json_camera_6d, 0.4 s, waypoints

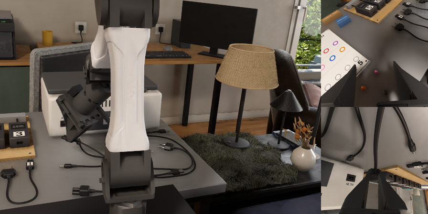R -227 79 968, -66 52 55, -48 27 -84, 18. L -766 142 589, 20 30 93, 90 31 -30, 75. Camera 1270, 8 -94 -34
{"right": {"position": [-0.227, 0.079, 0.968], "rotation": [0.578, 0.813, -0.068, -0.479, 0.270, -0.836], "gripper": 0.018}, "left": {"position": [-0.766, 0.142, 0.589], "rotation": [0.376, -0.903, 0.208, 0.904, 0.309, -0.295], "gripper": 0.075}}

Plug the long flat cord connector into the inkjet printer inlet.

{"right": {"position": [-0.234, 0.082, 0.977], "rotation": [0.536, 0.831, -0.151, -0.586, 0.238, -0.774], "gripper": 0.008}, "left": {"position": [-0.766, 0.142, 0.589], "rotation": [0.376, -0.903, 0.208, 0.904, 0.309, -0.295], "gripper": 0.075}}
